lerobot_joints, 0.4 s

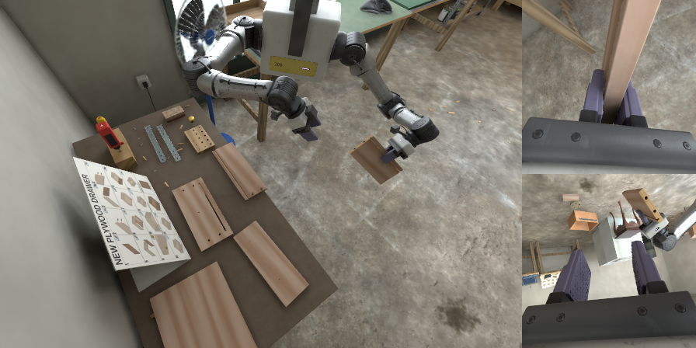R joints 93 16 -77 90 106 -63 -10, 516 106 1113, -3 67 -74, -99 8 12, 50. L joints -4 47 27 112 89 -90 99, 409 442 917, 40 -60 -69, -91 -13 -40, 15. Torso joints 281. Base. Camera 1087 9 1700, -53 -6 -85, -18 98 5
{"right_j1.pos": 92.7, "right_j2.pos": 15.8, "right_j3.pos": -77.0, "right_j4.pos": 89.9, "right_j5.pos": 105.9, "right_j6.pos": -63.5, "right_j7.pos": -9.5, "right_grip.pos": 53, "left_j1.pos": -4.5, "left_j2.pos": 47.1, "left_j3.pos": 26.7, "left_j4.pos": 112.2, "left_j5.pos": 89.5, "left_j6.pos": -90.1, "left_j7.pos": 99.3, "left_grip.pos": 16, "t1.pos": 280.6, "forward.pos": 0.0, "left.pos": 0.0, "turn_left.pos": 0.0}

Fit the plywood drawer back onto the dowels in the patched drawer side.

{"right_j1.pos": 92.5, "right_j2.pos": 16.4, "right_j3.pos": -77.9, "right_j4.pos": 90.8, "right_j5.pos": 103.4, "right_j6.pos": -64.2, "right_j7.pos": -16.2, "right_grip.pos": 53, "left_j1.pos": 20.4, "left_j2.pos": 51.0, "left_j3.pos": -1.0, "left_j4.pos": 103.7, "left_j5.pos": 103.8, "left_j6.pos": -98.0, "left_j7.pos": 118.1, "left_grip.pos": 0, "t1.pos": 280.4, "forward.pos": 0.0, "left.pos": -0.1, "turn_left.pos": 0.0}
